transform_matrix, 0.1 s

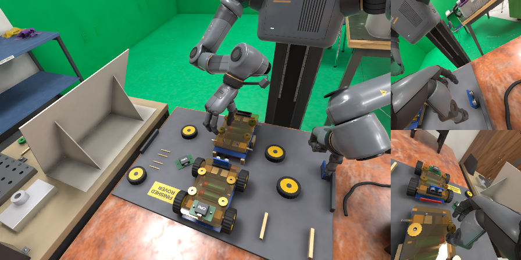R 534 -90 101, 0 0 -100, 91 -42 0, 41, tips 18 18 123, 26 76 125, 6 76 125, -13 42 61. L 514 216 86, -2 -1 -100, 92 40 -3, 45, tips 17 -4 123, 27 -88 125, 6 -44 75, -13 -40 66. Camera 992 162 595, -56 -45 -69, -53 84 -12
right matrix: 0.423 0.906 0.004 0.534 0.906 -0.423 0.002 -0.090 0.004 0.003 -1.000 0.101; gripper: 0.041; thumb: 0.018 0.018 0.123; index: 0.026 0.076 0.125; middle: 0.006 0.076 0.125; ring: -0.013 0.042 0.061
left matrix: -0.396 0.918 -0.024 0.514 0.918 0.396 -0.007 0.216 0.003 -0.025 -1.000 0.086; gripper: 0.045; thumb: 0.017 -0.004 0.123; index: 0.027 -0.088 0.125; middle: 0.006 -0.044 0.075; ring: -0.013 -0.040 0.066

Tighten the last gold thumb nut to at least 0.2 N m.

right matrix: 0.105 0.994 0.003 0.534 0.994 -0.105 0.003 -0.092 0.004 0.003 -1.000 0.108; gripper: 0.043; thumb: 0.017 0.017 0.123; index: 0.026 0.076 0.124; middle: 0.006 0.077 0.124; ring: -0.013 0.041 0.065
left matrix: -0.396 0.918 -0.024 0.514 0.918 0.396 -0.006 0.216 0.004 -0.025 -1.000 0.087; middle: 0.006 -0.043 0.075
